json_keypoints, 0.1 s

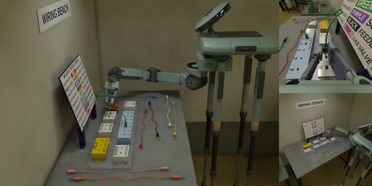R 768 247 127, 4 89 -45, 100 -4 0, 14. Base. Camera 477 1976 877, 6 -93 -37, -100 -5 -3
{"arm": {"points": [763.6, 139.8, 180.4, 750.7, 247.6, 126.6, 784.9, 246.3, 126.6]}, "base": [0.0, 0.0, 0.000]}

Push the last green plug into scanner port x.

{"arm": {"points": [773.6, 142.5, 150.5, 763.5, 251.4, 100.0, 783.9, 251.4, 100.2]}, "base": [0.1, 0.0, 0.000]}
